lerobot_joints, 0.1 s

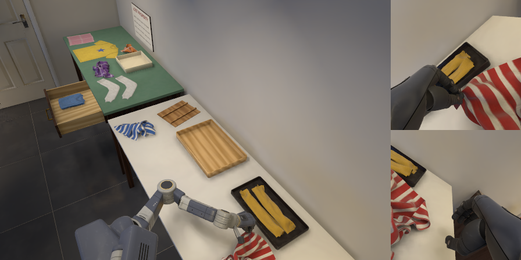R joints 37 37 -63 127 -5 -98 42, 484 -162 927, 37 -7 -93, 91 -16 37, 35, tips 15 22 124, 21 72 125, 4 72 125, -13 73 122, -28 75 109. L joints 29 82 -84 90 42 -70 60, 610 77 907, 17 -1 -99, -98 9 -17, 0, tips 14 -43 126, 22 -48 125, 3 -54 127, -13 -47 122, -27 -48 109. Torso joints 483. Base. Camera 40 -387 2159, 38 65 -66, 86 -50 0
{"right_j1.pos": 37.1, "right_j2.pos": 36.9, "right_j3.pos": -63.2, "right_j4.pos": 127.4, "right_j5.pos": -5.4, "right_j6.pos": -98.4, "right_j7.pos": 42.4, "right_grip.pos": 37, "right_thumb_x.pos": 15.1, "right_thumb_y.pos": 22.0, "right_thumb_z.pos": 124.0, "right_index_x.pos": 20.6, "right_index_y.pos": 72.1, "right_index_z.pos": 125.1, "right_middle_x.pos": 3.9, "right_middle_y.pos": 72.1, "right_middle_z.pos": 125.0, "right_ring_x.pos": -12.7, "right_ring_y.pos": 73.2, "right_ring_z.pos": 122.0, "right_little_x.pos": -27.7, "right_little_y.pos": 74.8, "right_little_z.pos": 109.4, "left_j1.pos": 29.1, "left_j2.pos": 82.0, "left_j3.pos": -84.1, "left_j4.pos": 89.9, "left_j5.pos": 42.2, "left_j6.pos": -69.7, "left_j7.pos": 60.0, "left_grip.pos": 0, "left_thumb_x.pos": 14.0, "left_thumb_y.pos": -42.8, "left_thumb_z.pos": 125.6, "left_index_x.pos": 22.1, "left_index_y.pos": -48.4, "left_index_z.pos": 125.0, "left_middle_x.pos": 3.4, "left_middle_y.pos": -54.1, "left_middle_z.pos": 127.3, "left_ring_x.pos": -12.8, "left_ring_y.pos": -47.4, "left_ring_z.pos": 121.6, "left_little_x.pos": -27.3, "left_little_y.pos": -48.5, "left_little_z.pos": 109.4, "t1.pos": 483.1, "forward.pos": 0.0, "left.pos": 0.0, "turn_left.pos": 0.0}

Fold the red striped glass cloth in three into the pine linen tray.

{"right_j1.pos": 37.0, "right_j2.pos": 37.0, "right_j3.pos": -63.2, "right_j4.pos": 127.2, "right_j5.pos": -5.5, "right_j6.pos": -98.3, "right_j7.pos": 42.5, "right_grip.pos": 36, "right_thumb_x.pos": 15.2, "right_thumb_y.pos": 22.9, "right_thumb_z.pos": 124.0, "right_index_x.pos": 20.6, "right_index_y.pos": 71.1, "right_index_z.pos": 125.1, "right_middle_x.pos": 3.9, "right_middle_y.pos": 71.1, "right_middle_z.pos": 125.0, "right_ring_x.pos": -12.7, "right_ring_y.pos": 71.7, "right_ring_z.pos": 122.0, "right_little_x.pos": -27.7, "right_little_y.pos": 73.7, "right_little_z.pos": 109.4, "left_j1.pos": 29.1, "left_j2.pos": 81.9, "left_j3.pos": -84.1, "left_j4.pos": 89.8, "left_j5.pos": 42.2, "left_j6.pos": -69.7, "left_j7.pos": 59.9, "left_grip.pos": 0, "left_thumb_x.pos": 16.5, "left_thumb_y.pos": -62.9, "left_thumb_z.pos": 118.6, "left_index_x.pos": 19.9, "left_index_y.pos": -38.7, "left_index_z.pos": 121.2, "left_middle_x.pos": 4.3, "left_middle_y.pos": -45.7, "left_middle_z.pos": 123.5, "left_ring_x.pos": -12.8, "left_ring_y.pos": -47.5, "left_ring_z.pos": 121.7, "left_little_x.pos": -27.2, "left_little_y.pos": -48.4, "left_little_z.pos": 109.4, "t1.pos": 483.1, "forward.pos": 0.1, "left.pos": 0.1, "turn_left.pos": 0.0}
